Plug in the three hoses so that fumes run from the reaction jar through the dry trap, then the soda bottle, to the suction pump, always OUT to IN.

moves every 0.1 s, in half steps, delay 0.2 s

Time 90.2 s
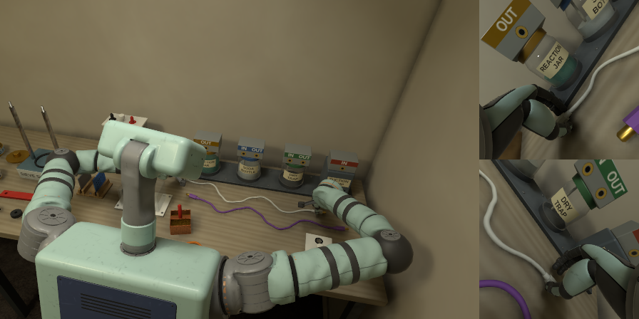C538 R581705448513599503512495599024t513521605i520558606m505558605e589638355 L459707480497599515463513408021t513475603i520442605m505442605e378654436

R497504499 L493506484492498508500t500508502
R497504499 L493506488t500509502
R497506499t500499500 L497506499499500503500t500511502
R498508501 L501508506t500512502
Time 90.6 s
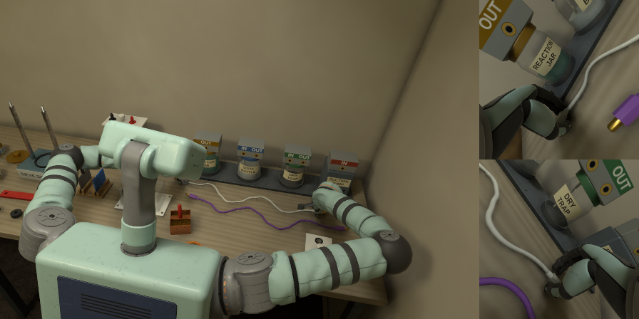C538 R582707448513599503512495599025t512521605i520558606m506559605e589639355 L458707477491599509463505407020t513474603i520442605m505442605e380653437

Rt501505500i500493499m500495500 L501508506t500501501i500504500m500504500
Rt501504500
Rt501505500i500493500m500494500 Lt500498501i500504500m500504500
Rt501505500i500495500m500494500 Lt500498501i500504500m500504500
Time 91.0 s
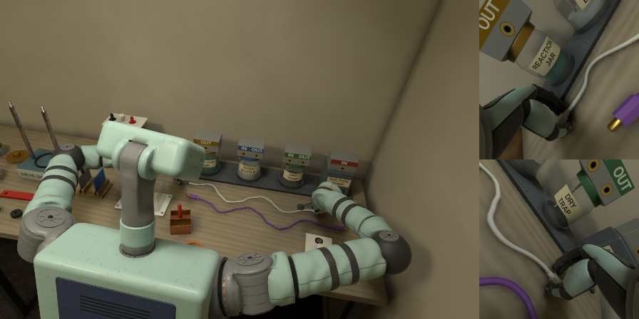C538 R581707447513599503512495599020t511522605i520553605m506555606e589639356 L458707478491599509463505407020t512477604i520444605m505445605e381653437

Ri500495500m500494500 Lt500497500i500504500m500504500
Rt502506500i500494500m500494500 Lt500496500i500504500m500504500
Rt502507500i500494500m500494500 Li500504500m500505500
Rt502504499m500498499 Lt501496500i500504500m500505500
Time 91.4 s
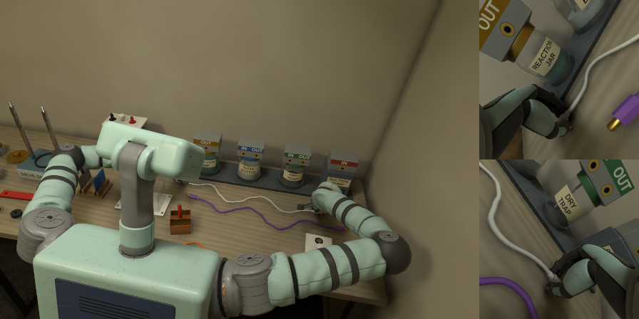C538 R581707447513599503512496599013t511523605i520547606m506549606e589639356 L458707478491599509463505407014t512476604i520449605m505449605e381653437

Rt502509498i499498499m500497498 Lt501500500i500504500m500499500
Rt503514496i499497498m499495497 Li500505500
Rt503518495i498495497m499494497 Lt501495499i500501500m500503499
Lt501490498i499503498m500506498
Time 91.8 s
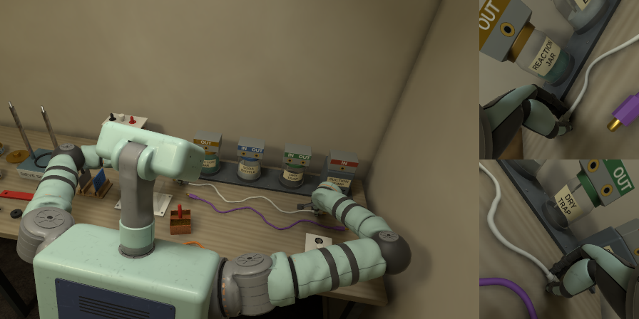C538 R581707447513599503512496599011t511523605i520545606m506547605e589639356 L458707478491599509463505407013t512476605i520453606m505449605e381653437

Rt503517495i499494498m500493497 Lt501484496i499504497m500508497
Lt502484496i499505498
R501496502 L497500503
R501478502 L497482503
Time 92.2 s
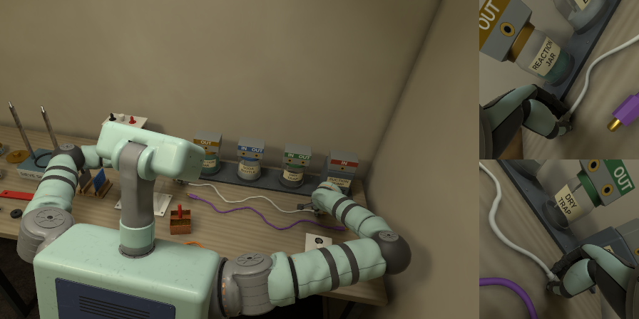C538 R581707448513599503512496599010t511524605i520545605m506548606e589639356 L458707478491599509463505407010t512475605i520454605m505452605e381653437

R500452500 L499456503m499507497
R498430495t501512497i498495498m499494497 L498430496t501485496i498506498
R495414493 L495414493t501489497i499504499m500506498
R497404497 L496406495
